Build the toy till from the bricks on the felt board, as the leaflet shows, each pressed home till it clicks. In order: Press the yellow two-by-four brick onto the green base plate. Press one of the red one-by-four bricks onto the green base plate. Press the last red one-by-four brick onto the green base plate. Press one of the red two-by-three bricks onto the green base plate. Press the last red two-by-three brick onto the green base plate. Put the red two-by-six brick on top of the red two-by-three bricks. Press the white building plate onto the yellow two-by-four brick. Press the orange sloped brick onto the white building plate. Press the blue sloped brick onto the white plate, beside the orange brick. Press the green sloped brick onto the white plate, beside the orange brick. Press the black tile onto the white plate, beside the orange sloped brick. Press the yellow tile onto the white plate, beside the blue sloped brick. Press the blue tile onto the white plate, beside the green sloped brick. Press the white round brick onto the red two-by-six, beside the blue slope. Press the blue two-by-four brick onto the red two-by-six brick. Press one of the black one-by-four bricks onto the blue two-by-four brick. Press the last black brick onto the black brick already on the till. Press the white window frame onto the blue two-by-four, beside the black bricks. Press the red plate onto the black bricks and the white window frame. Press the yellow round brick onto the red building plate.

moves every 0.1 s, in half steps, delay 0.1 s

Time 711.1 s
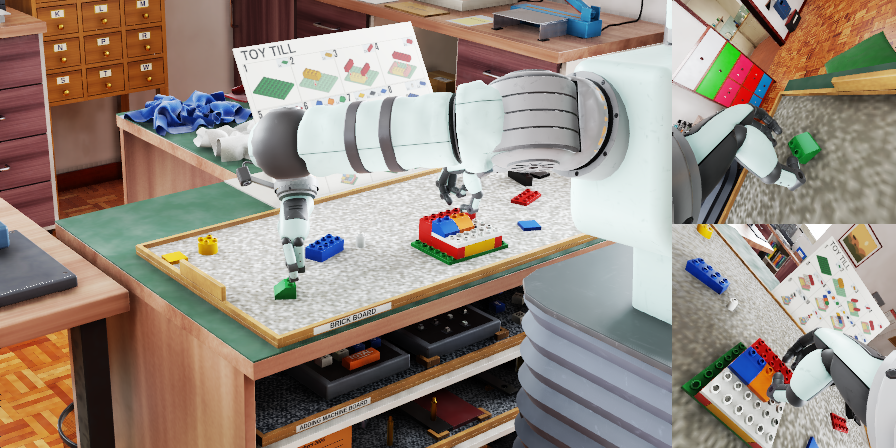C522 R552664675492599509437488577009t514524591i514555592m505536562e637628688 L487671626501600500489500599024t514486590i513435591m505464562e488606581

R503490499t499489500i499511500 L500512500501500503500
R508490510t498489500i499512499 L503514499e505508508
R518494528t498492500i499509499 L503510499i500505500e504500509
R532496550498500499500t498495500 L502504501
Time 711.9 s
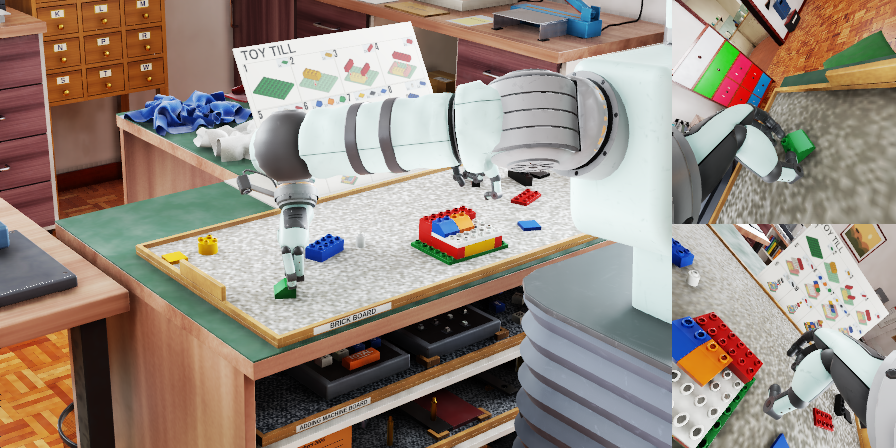C522 R564663696494600507436490576029t512510591i513569591m505537562e655621694 L487675626500600500489500599013t514480591i515444592m505464562e489607582

R553508589498500496500 Lt499498499i500503499m500500498
R552508588497500498500 Lm500500497
R552508588497498498500 Lt500497499i500504499
R553508589 L501494498i501504499m500500497
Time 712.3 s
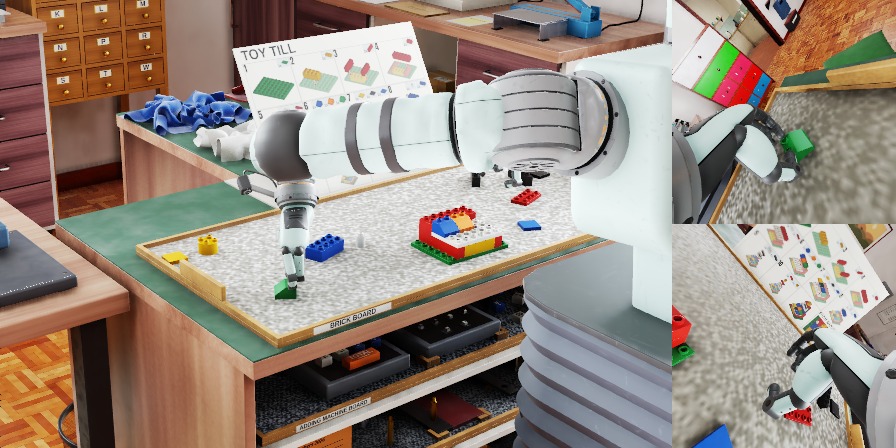C522 R574665713495600505436493576030t513510591i513569591m505537562e665615695 L487675626500600500489500599012t514479590i515445591m505464560e489607582

R553508589499500497500 L501490498t501497499
R552508588498500496500 L501480498m500500497
R553508586 L501468498
R553508586498500499500 L510468504500494500500
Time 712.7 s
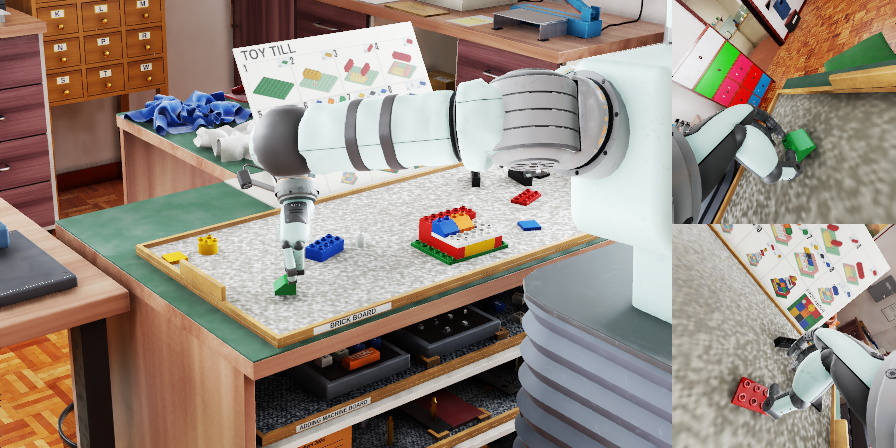C522 R588668736498600503435497576030t513510591i513569591m505537562e674610695 L487671626499600500489500599011t515478590i515445591m505464556e488604581

R552508588497498498500 L526474516500480500500i500505498m500499498
R549508584 L545480530500464500500
R544508574499500497500 L561482542500450500500
R536514560 L572480551501442498500
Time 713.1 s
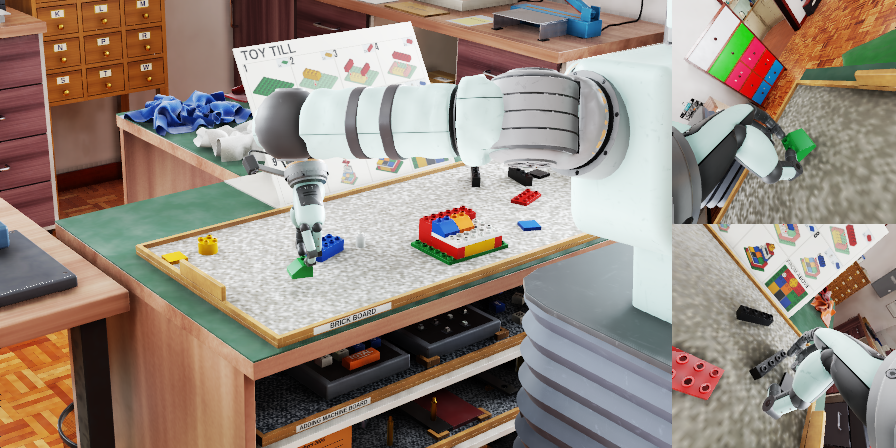C522 R598671755499600500434499575030t513510591i513569591m505537562e673609695 L496667633499600500464500593012t515478591i514445591m505463554e490600587

R528524543501500498500 L576482552501440498500
R517522522 L576482552501438498500
R507510507 L578480553501436498500
L578482553501436498500
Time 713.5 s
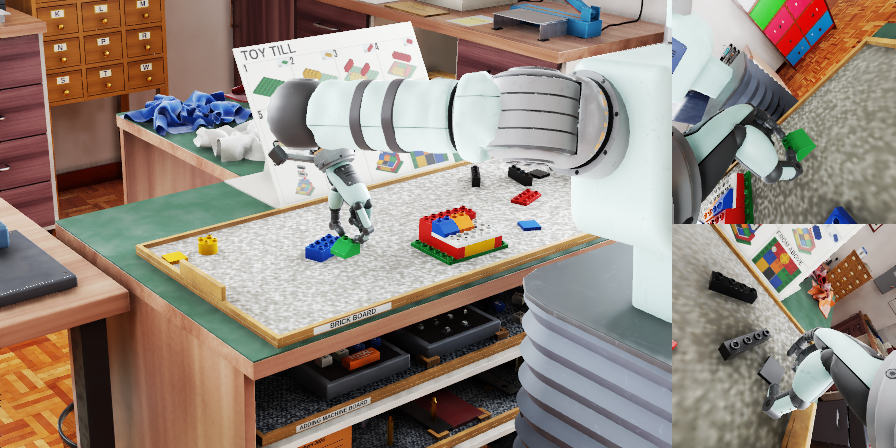C522 R603675761500600500434500575030t513510591i513569591m505537562e670611695 L513663645499600500425500566012t515478591i514445591m505463554e493600593

L578482553503436499500
L578482553503436499500
L578482553501438498500
L576486552501438498500
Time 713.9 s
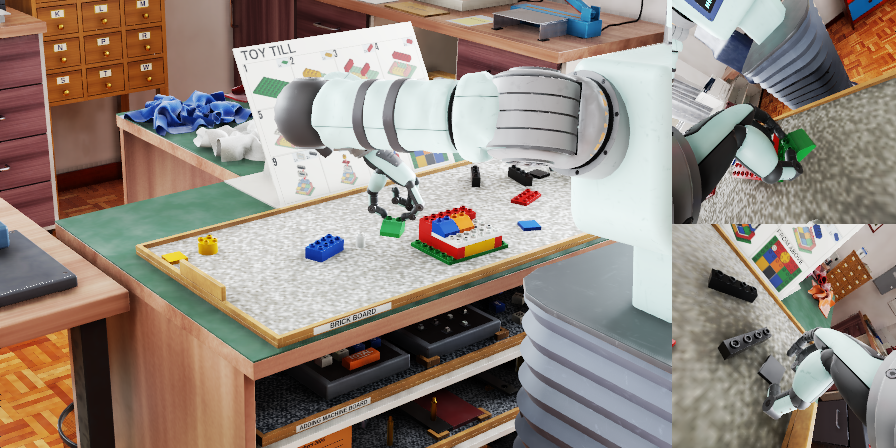C522 R602676761500600500434500575030t513510591i513569591m505537562e670611695 L528660656499600500405499530012t515478591i514445591m505463554e494600596

L578492553503436499500
L578496553503436499500
L575496553503436499500
L573496549503440499500
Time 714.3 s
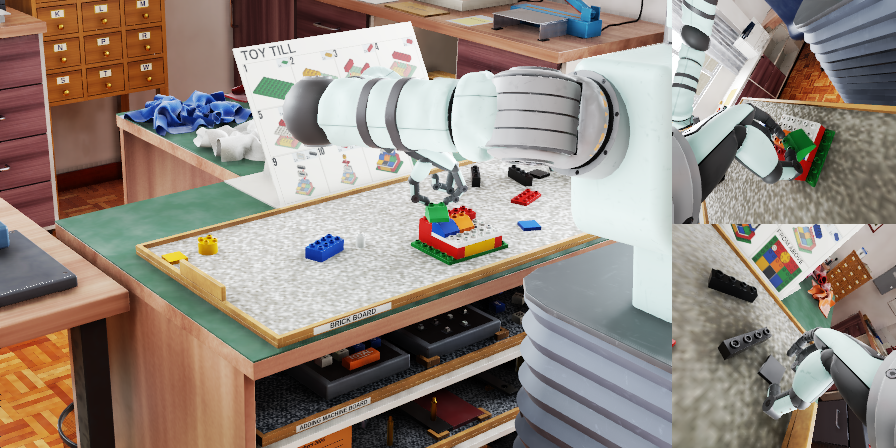C522 R602676761500600500434500575030t513510591i513569591m505537562e670611695 L546659668499600499402499482012t515478591i514445591m505463554e497601599

L566498545503446499500
L555500536503454499500e522478532
Re493496503 L541502525503468499500t499498499
L524506515503480499500
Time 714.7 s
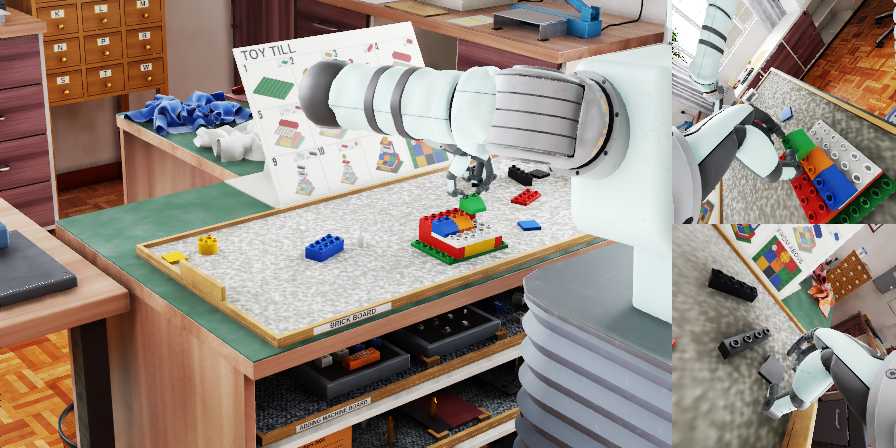C522 R603676761500600500434500575030t513510591i513569591m505537562e670612695 L559659678500600499415499447012t515478591i514445591m505463554e502597606

L510514504
L501520498
L498522496
L500516496
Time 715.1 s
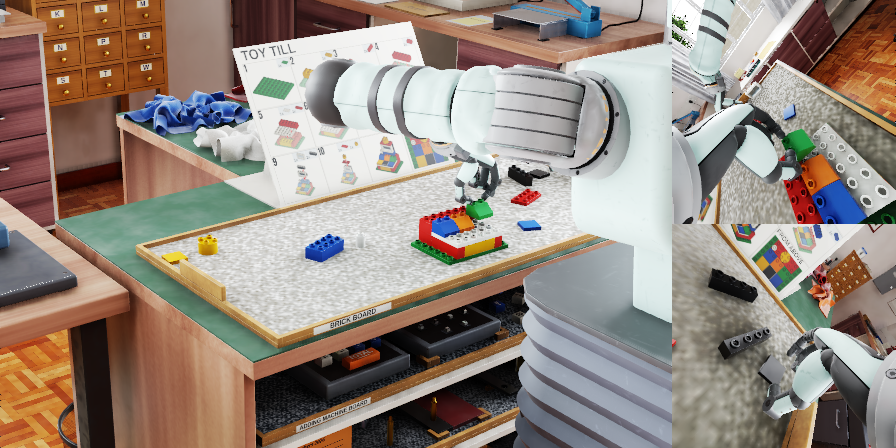C522 R602676761500600500434500575030t513510591i513569591m505537562e670611696 L561664679500600500419500442012t514478591i514445591m505463554e504598608

L500506496502500501500
L499498497
hold
hold
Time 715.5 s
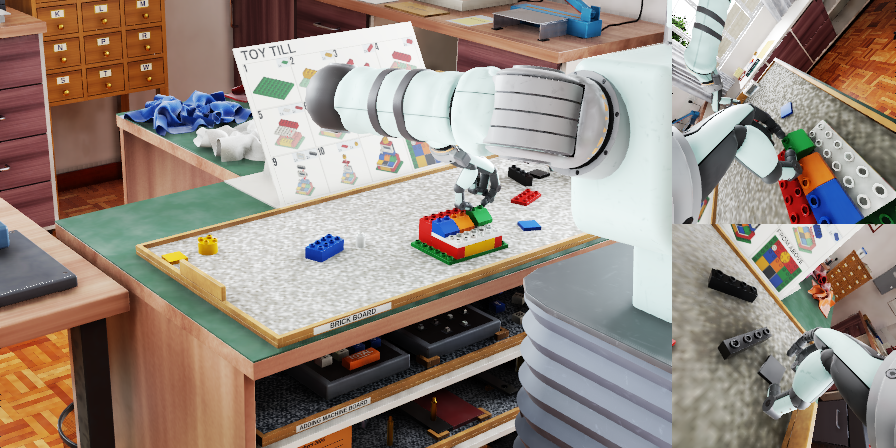C522 R603676761500600500434500575030t513510591i513569591m505537562e670611696 L561665679499600500419500442012t514478591i514445591m505463554e504599608

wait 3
R499494494 L499498494
R497492493
R499494494
L499496497
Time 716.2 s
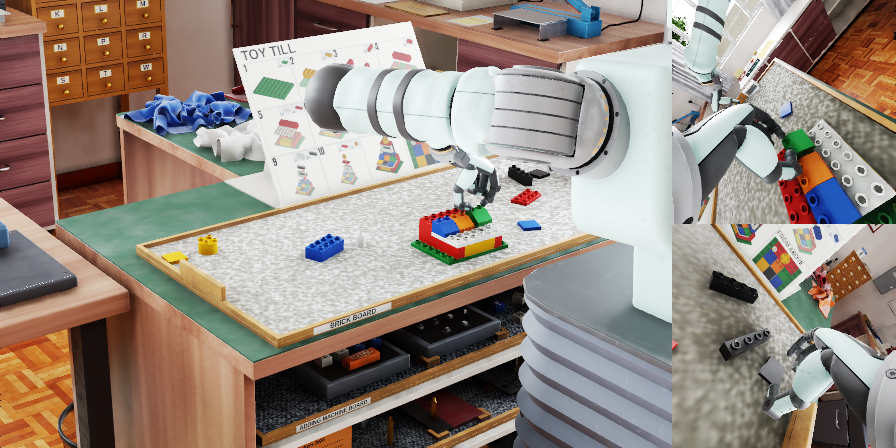C522 R602675761500600500434500575030t513510591i513569591m505537562e670610696 L561665679499600500419500442012t514478591i514445591m505463554e504599608

hold
hold
L499494497
L499492497
L497494498498502499500
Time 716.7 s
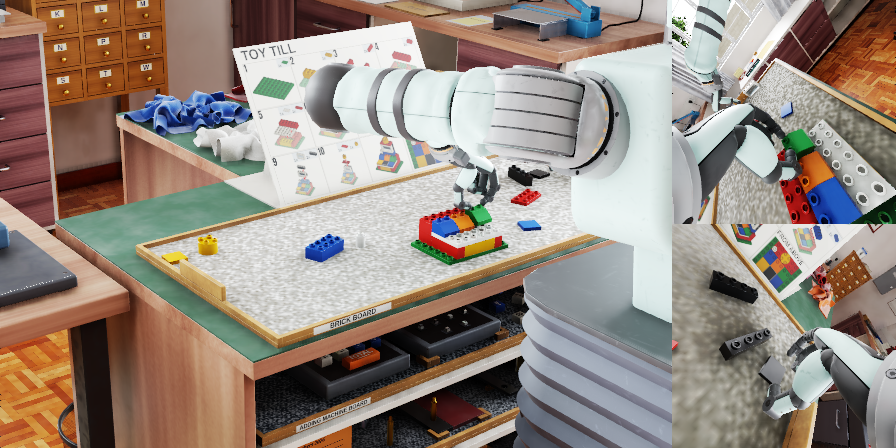C522 R602675761500600500434500575030t513510591i513569591m505537562e670610696 L561664679499600500419500442012t514478591i514445591m505463554e504599608

L492498498497504498500
L492500498
L497502498
L499502497499500502500
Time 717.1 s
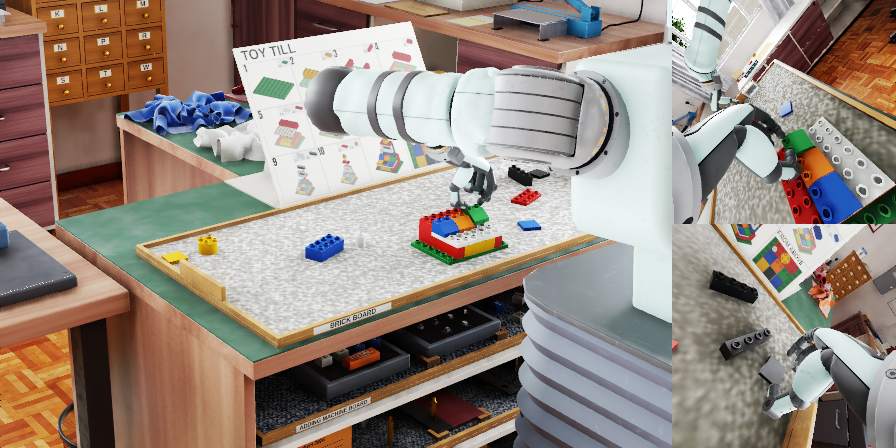C522 R602675761500600500434500575030t513510591i513569591m505537562e670610696 L559665679500600499418500443012t514478591i514445591m505463554e504600608

L499502497
hold
hold
hold
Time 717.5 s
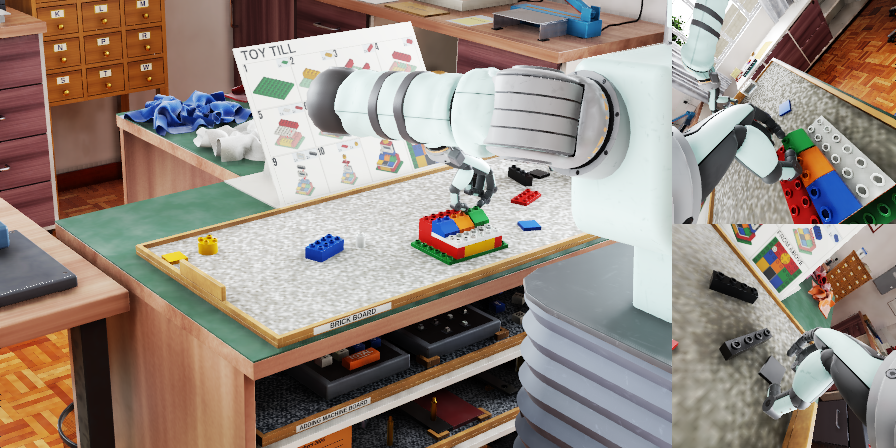C522 R602675761500600500434500575030t513510591i513569591m505537562e670610696 L559666679500600498418499443012t514478591i514445591m505463554e504600608

Lt499499499i500503499
L499496497t500499500i500501500
Lt500501500i500499500
Lt500502500i500498500
L499494497t500503500i500497500
Li500496500m500501503
L499490497m500500505
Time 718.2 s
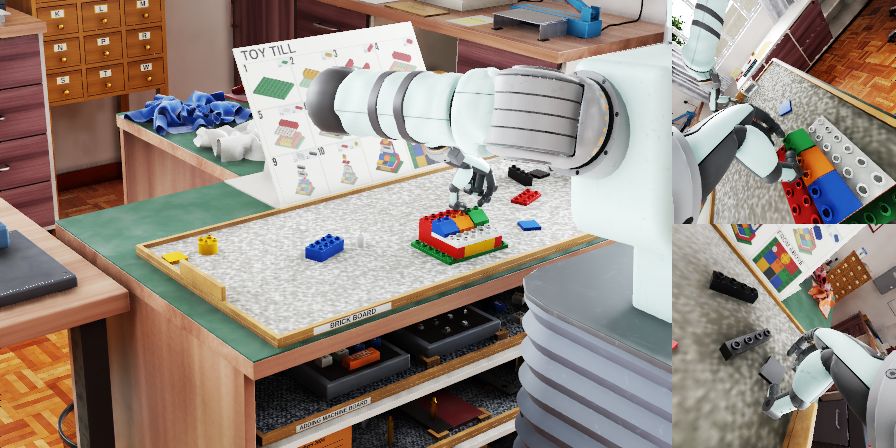C522 R602675761500600500434500575030t513510591i513569591m505537562e670610696 L559665679500600498418499443015t514480591i514443592m505463554e504600608

L504486498501500498500m500501506
L523486497510500487500m500500505
L537492497517500480500
L525502497514500485500
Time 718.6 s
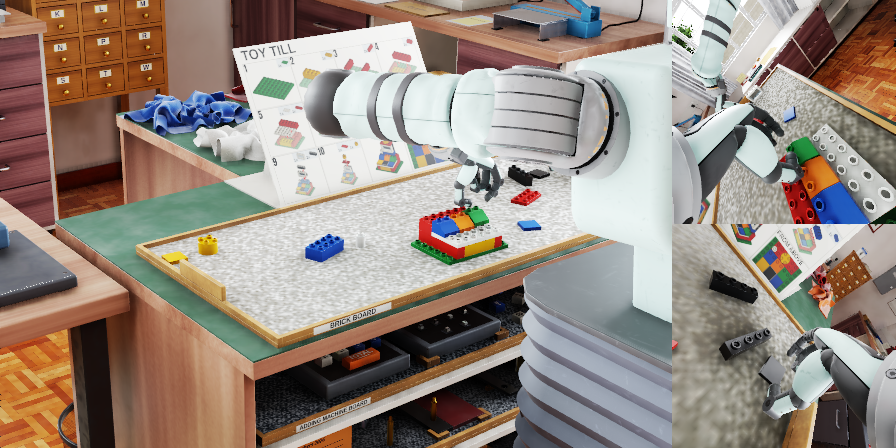C522 R602675761500600500434500575030t513510591i513569591m505537562e670610696 L564663680508600504418509443017t514481591i514440592m505464561e503602606

L509510496m500500501
L502516497
R499496497 L501520498
L499522497
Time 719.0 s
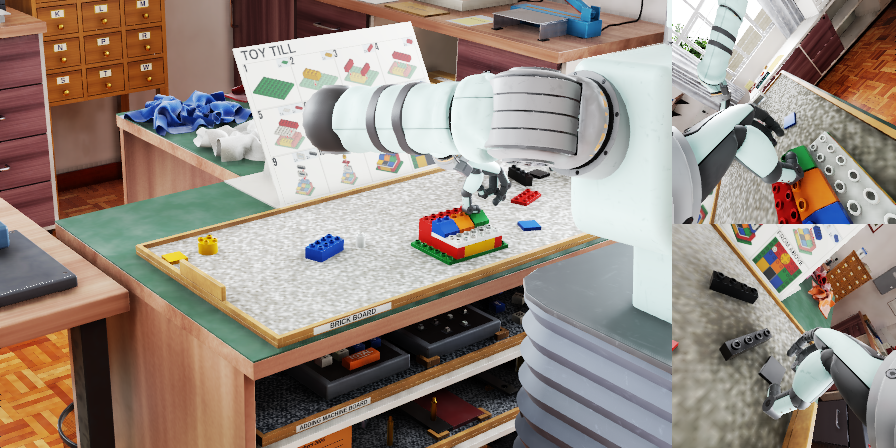C522 R602675761500600500434500575030t513510591i513569591m505537562e670610696 L565666680510599507418512444016t514480590i514440592m505464562e503606606

L499526497
hold
L498518499
L498496499t500503504
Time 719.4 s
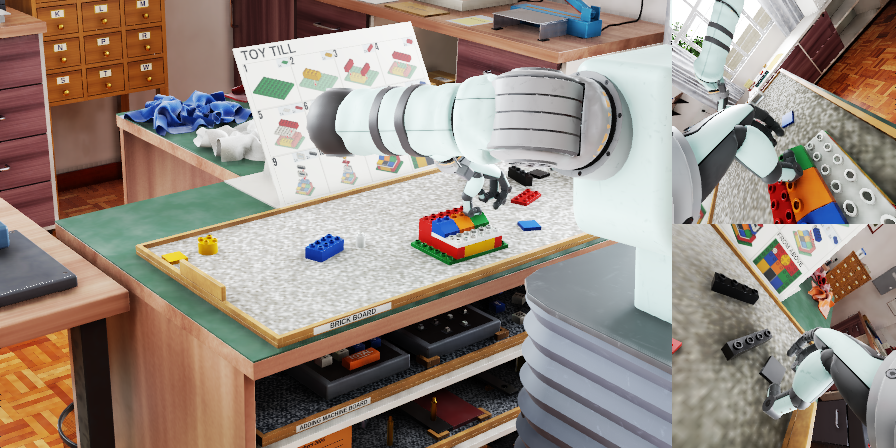C522 R602675760500600500434500575030t513510591i513569591m505537562e670611696 L565667680509599507418512443014t514479588i514440592m505464562e504607606

L498476499
L499474497t499504503
Lt499501500
Lt500500499
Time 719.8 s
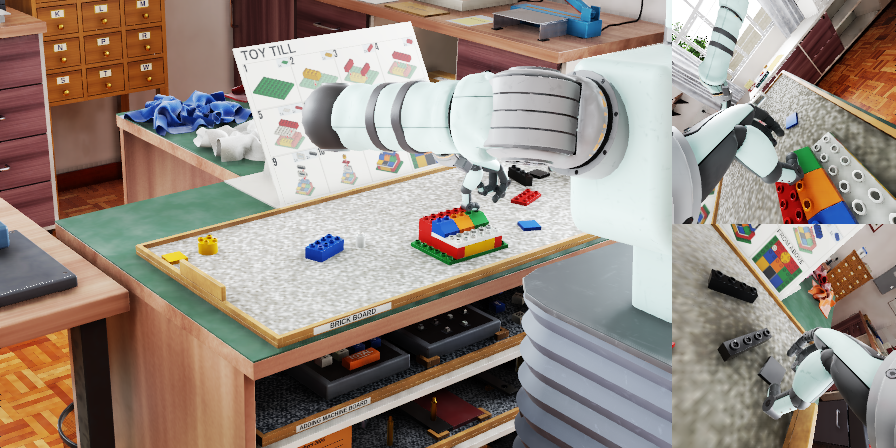C522 R602676761500600500434500575030t513510591i513569591m505537562e670610696 L565664680510599507418512444017t514482592i514440592m505464562e503605606

Lt500499499
L501496498
L504494498e503494507
L507494497
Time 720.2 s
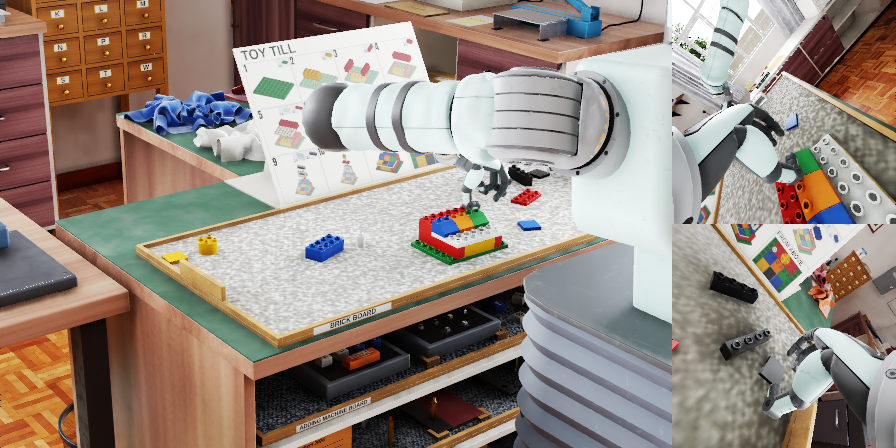C522 R602675761500600500434500575030t513510591i513569591m505537562e670610696 L565664680510599507418512444017t514481591i514440592m505464562e503605606

L505502496
L502510497
L499518497
L499520497
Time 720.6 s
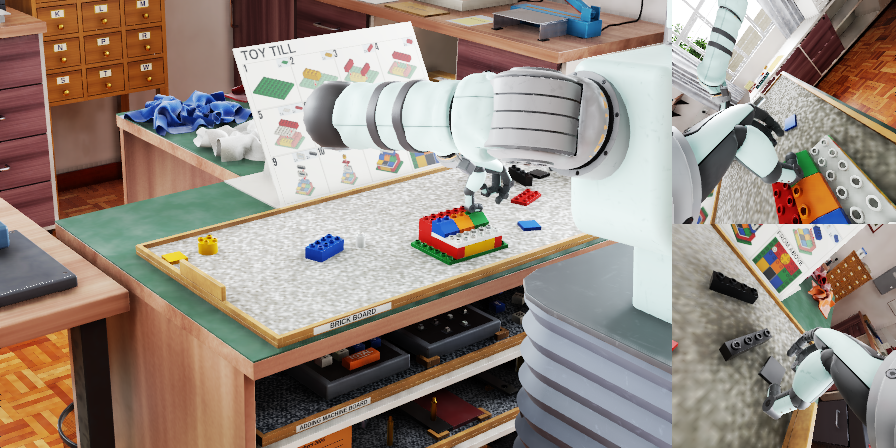C522 R602675761500600500434500575030t513510591i513569591m505537562e670610696 L566665680510599507418512444017t514481591i514440592m505464562e503604606

L499518497
L499518497
hold
L497508501
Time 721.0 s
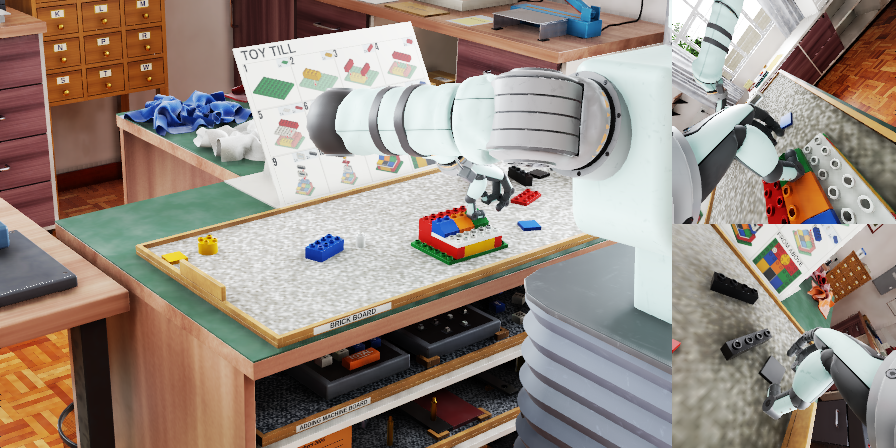C522 R603675761500600500434500575030t513510591i513569591m505537562e670611696 L567668679510599507418512443015t516479589i514440592m505464562e504607607

L494486501t497503502
L496464500t496503502
L500466496t499501501
hold
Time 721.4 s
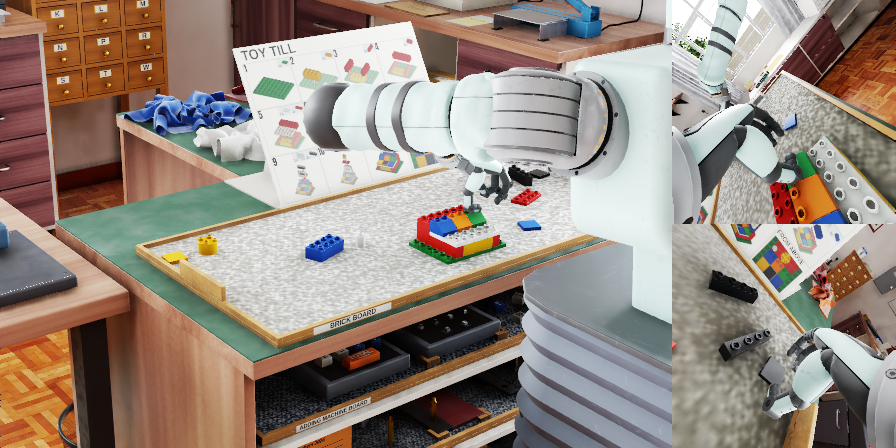C522 R602676761500600500434500575030t513510591i513569591m505537562e670611696 L566664680510599507418512444017t513482591i514440592m505464562e503605606

hold
Lt501500499
hold
L496498502
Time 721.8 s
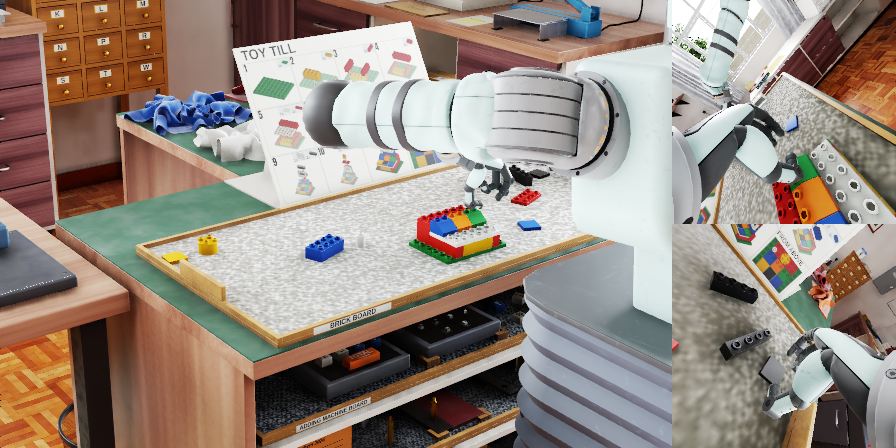C522 R602675761500600500434500575030t513510591i513569591m505537562e670610696 L566663680510599507418512444017t514481590i514440592m505464562e503604606

L495500504
L496504502
L498510499
L499516497
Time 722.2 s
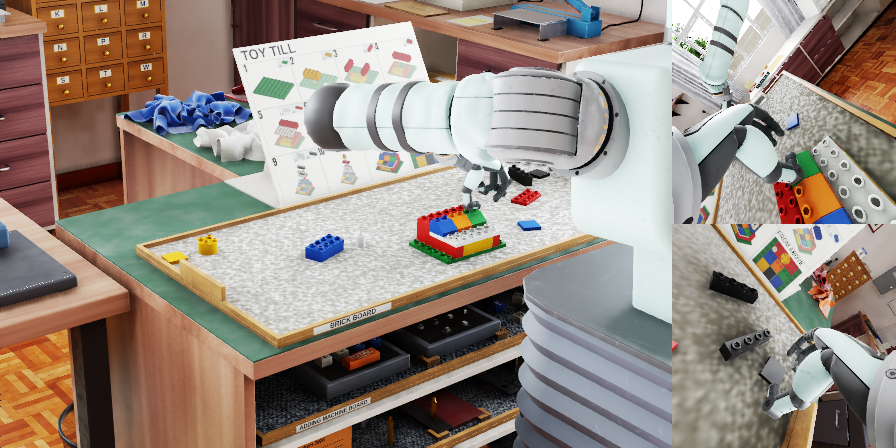C522 R602675761500600500434500575030t513510591i513569591m505537562e670610696 L565665681510599507418512444017t514481590i514440592m505464562e504605606

L499520497
L500518496
L499520497
Lt498501502
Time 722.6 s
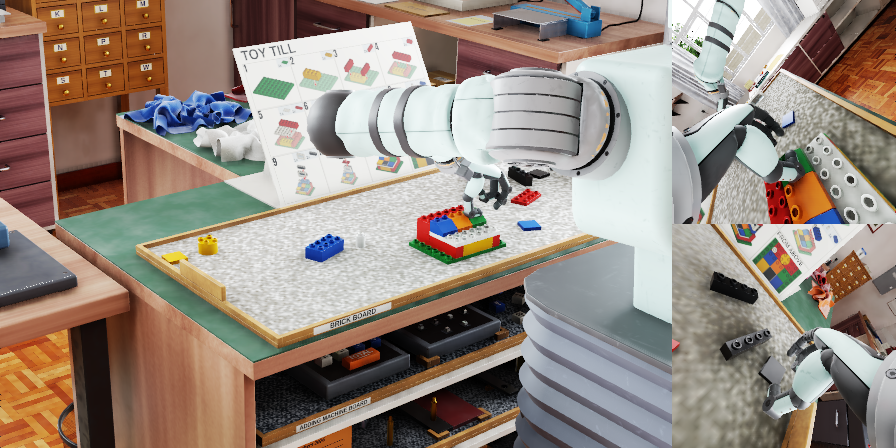C522 R602675761500600500434500575030t513510591i513569591m505537562e670610696 L566668680510599507418512444015t516480589i514440592m505464562e504607606

L494508499t496502502
L494486499
L496464500t495503503e494476501
L501466498t499502501
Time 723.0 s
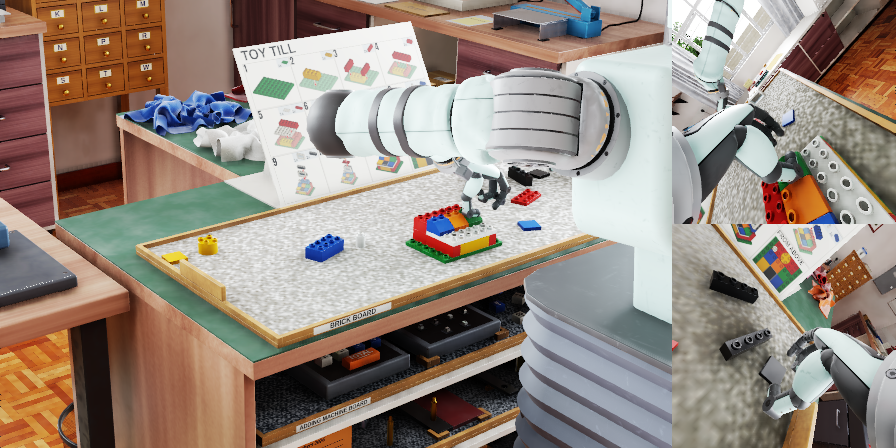C522 R602676761500600500434500575030t513510591i513569591m505537562e670611696 L565667681510599507418512444016t513481590i514440592m505464562e504607606

Lt501500500
hold
L500496496
R499498497t500502500i500497500 Lt500502500i499497500
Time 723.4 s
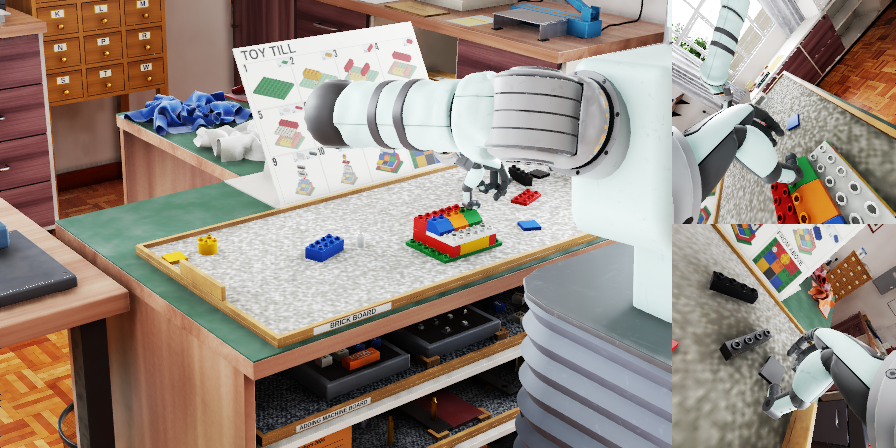C522 R602675761500600500434500575030t513510591i513569591m505537562e670610696 L566664681510599507418512444017t514481591i514440592m505464562e504604607

R498508499t501505500i501495500 L499492497t499508500i498492500
R499516497498498499500 L495488497500498500500t499508500i499492500
R499514497t501505500i501495500 L476490493500492500500t499506500
R499508497i500495500 L453494488500484500500
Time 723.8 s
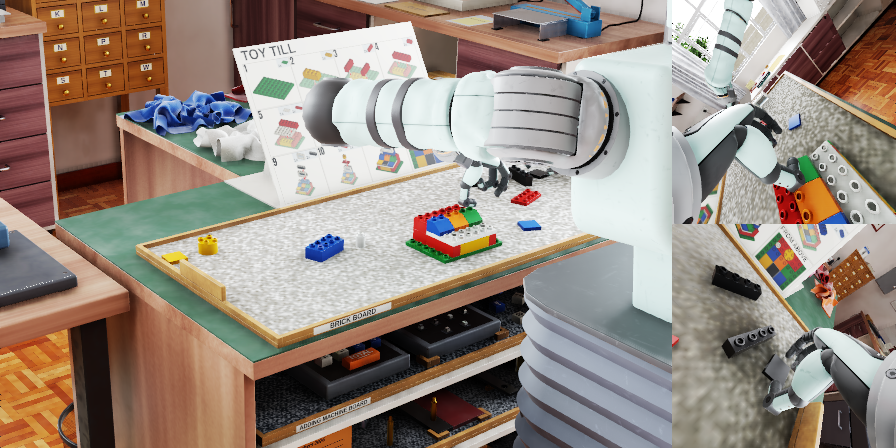C522 R602678761500600499433501575022t514515591i514564591m505537562e669612695 L563662681510599507420512441028t513489591i513432592m505464562e502603605

Ri500495500 L427498481499474502500
Ri500495500 L408498478496468502500
Rt500502500i500495501 L399498478496464502500
Rt500503500i500495500 L395500476499462502500e467474451
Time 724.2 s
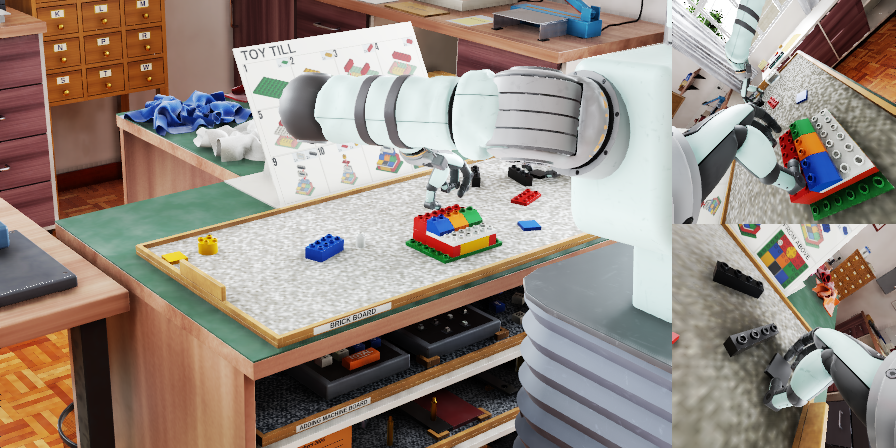C522 R602679761500600499434501575017t514517591i514558592m505537562e668613695 L544663677507599507436510424029t512489591i513432591m505464562e494598595

Rt500500499i500499500 L394502477499462502500
Rt500502499i500498498m500500499 L394504477496464502500
Rt500503499i501497498m501500497 L396508478496464502500
Rt501504499i501496498 L396508478496462502500
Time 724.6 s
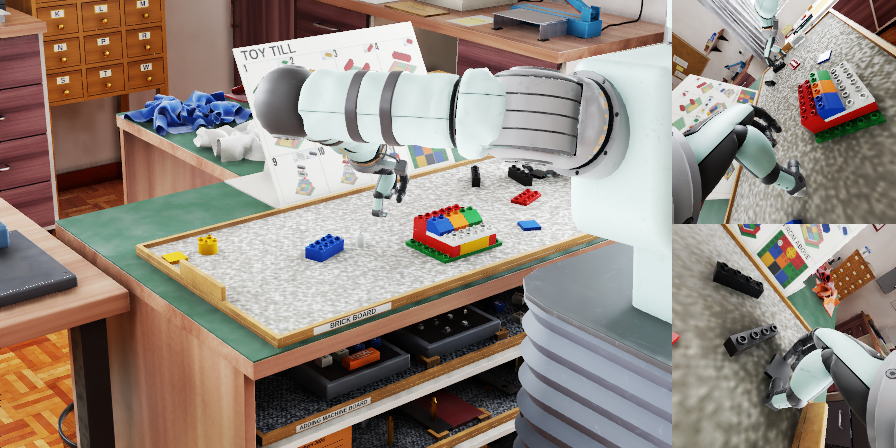C522 R602679761500600499434501575016t514518590i514557591m505537562e668613695 L523664673504600507456508410029t512489591i513432591m505464562e489594586

R499492497t500504499i501494498m500500497 L394508477496462502500
R499484497m500500497 L394508477497462501500
R501472498 L396508478497464501500e493492477
R501464498 L396506478496464502500
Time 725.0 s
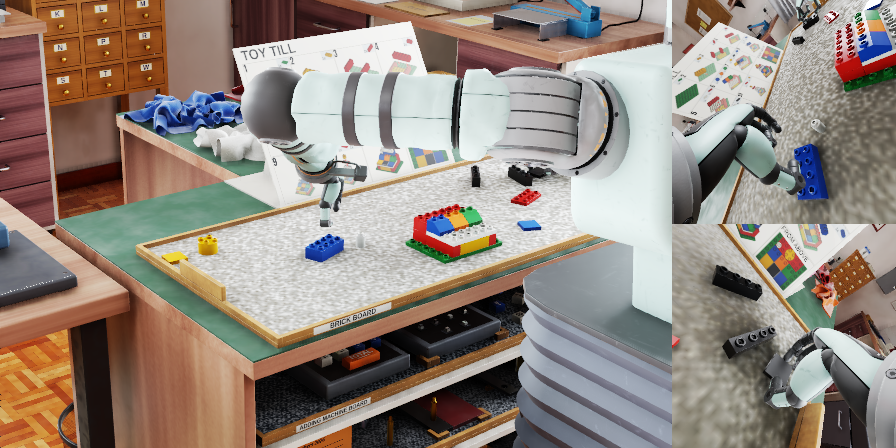C522 R602676761500600499434501575016t514518591i514558591m505537558e669611696 L496667668502600505487505401029t512489591i513432591m505464562e485592576

R502464497m500500497 L396506478496462502500
R500468493 L395508476497462501500
R491476476500490500500 L394508477497462501500
R479484454500480500500m500500498 L394508477496462502500
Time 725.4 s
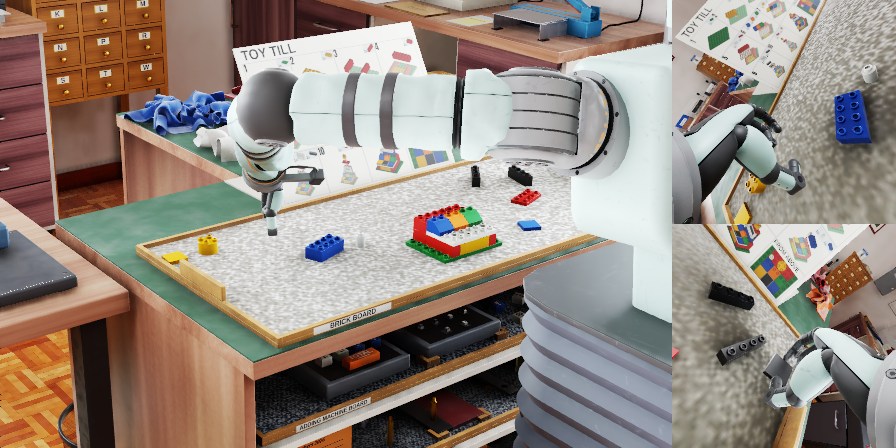C522 R601670759500600500431500573016t514518591i514558592m505537555e672608696 L473669663501600503516503401029t512489591i513432591m505464562e484593573

R467488431499470502500 L396506478496462502500
R460488412496460502500 L398506479497464501500
R455486405496456502500m500501499 L406508482497468501500
R455486402496454502500 L418510485499470502500
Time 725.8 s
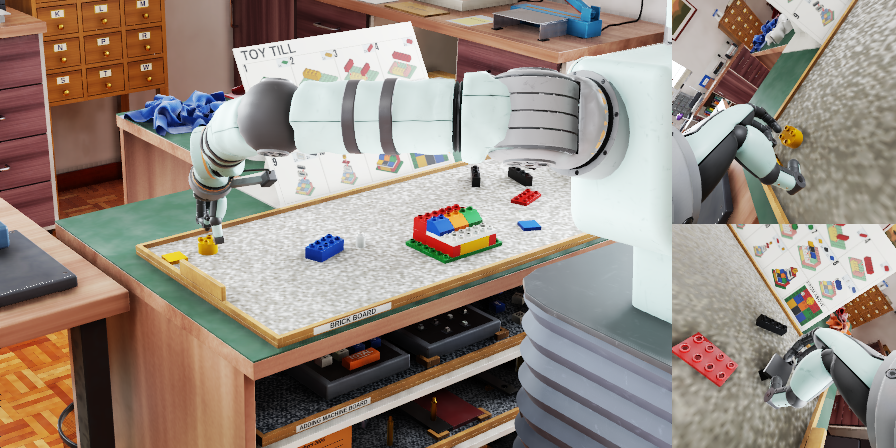C522 R592668741500600498414500551016t514518591i514558592m505537553e675607695 L450671658501600500542500409029t512489591i513432591m505464562e485597575

R454488399497454501500 L437518487499476502500
R452488398497454501500 L459526491499484502500
R454486399494454501500 L482518496
R454486399494454501500 L497504498
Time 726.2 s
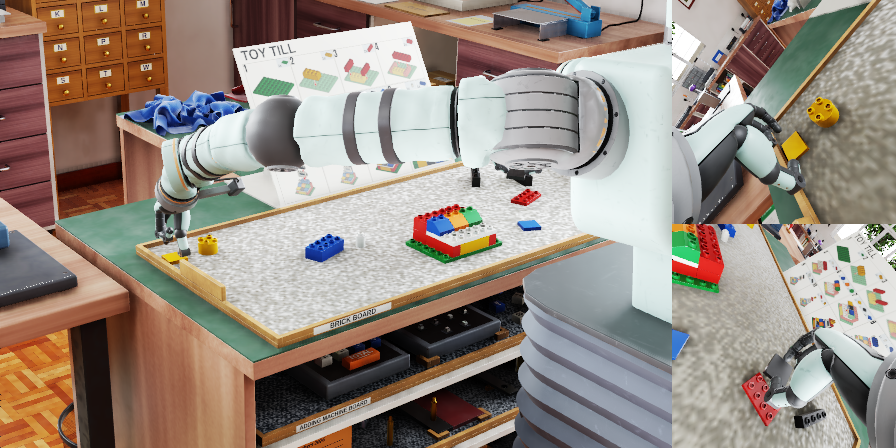C522 R583666722500600497403501523016t514518591i514558592m505538553e675608695 L440676657501600500553499416029t512489591i513432591m505464562e487602579

R452486398496454502500e465506507
R452486398496454500500 L506496499500500500500
R452488398496454500500
R453488401496454500500
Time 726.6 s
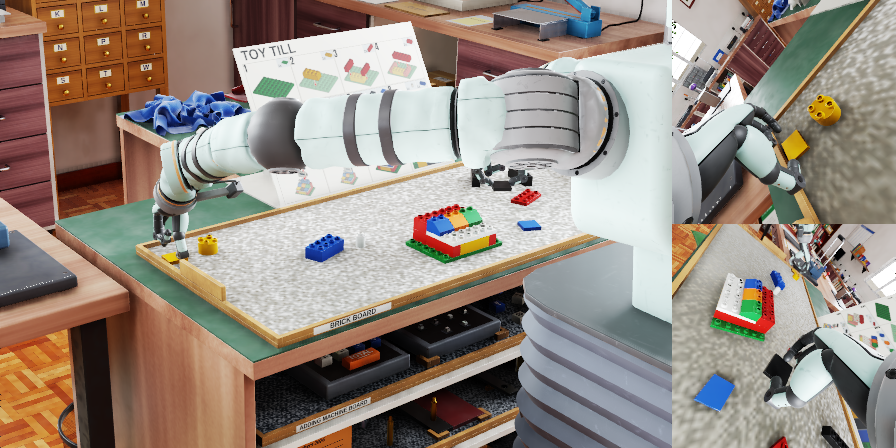C522 R572663697502600494401501484016t514518591i514558592m505538553e665610697 L439676657501600500554499416029t512489591i513432591m505464562e487603579

R453490401496454500500
R455494402496454500500
R459498409497458501500
R465498420497466501500
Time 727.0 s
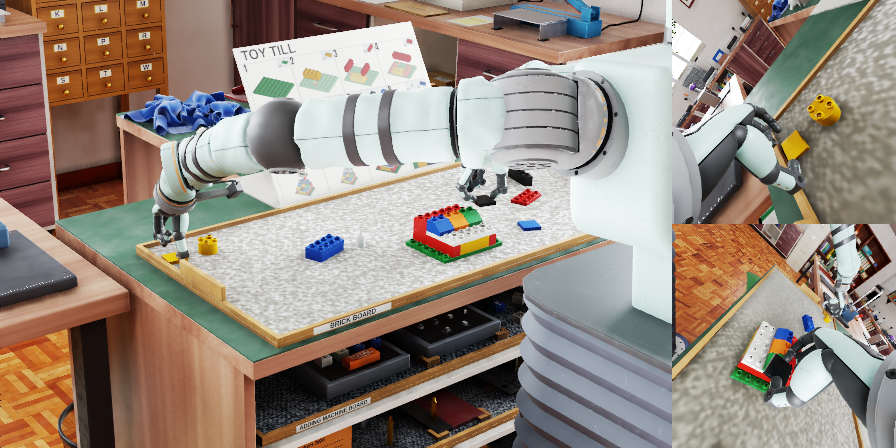C522 R562663679504600493411501455016t514518591i514558592m505538553e655612697 L439676657501600500554499416029t512489591i513432591m505464562e487603579

R474504439498474499500
R483512459498482499500
R492516479499490502500
R500516493
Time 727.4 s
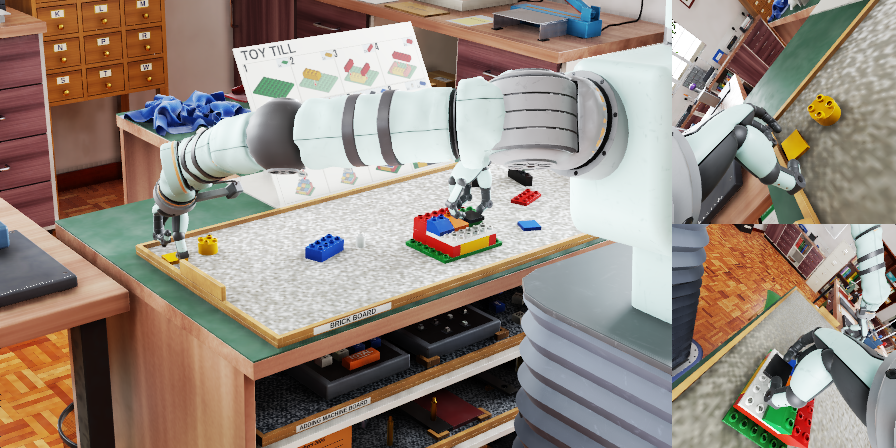C522 R557665667506600493421500439016t514518591i514558592m505538553e643616695 L439676657501600500554499416029t512489591i513432591m505464562e487603579

R503516499500500500500
R504514500
R503506499
hold
